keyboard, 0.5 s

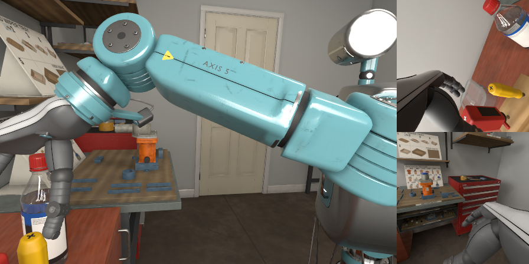R 408 196 1206, -38 78 -50, -83 -6 55, 50, tips 15 3 125, 16 91 126, 6 44 74. L -195 145 226, -7 92 -40, 100 6 -4, 78, tips 15 0 124, 21 -93 126, 5 -93 125. Base. Camera 392, 1 19 98, 100 -3 0

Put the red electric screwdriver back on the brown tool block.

L> d65 r14 w46 x1
